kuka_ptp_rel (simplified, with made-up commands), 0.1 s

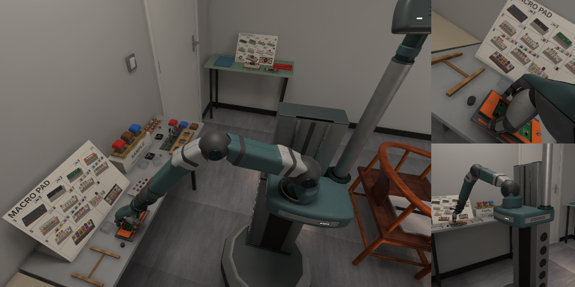R joints 75 61 80 0 22, 270 -664 781, 23 -1 -97, -3 -100 0, 36, tips 15 11 124, 15 81 126, 6 44 71. Torso joints 617. Base. Camera 653 -178 1691, -73 -18 -65, -24 97 1

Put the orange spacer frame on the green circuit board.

GRIP(41.3)
SET_thumb({thumb_x 0.0, thumb_y -1.0, thumb_z 0.0})
SET_index({index_x -0.1, index_y 1.1, index_z 0.0})
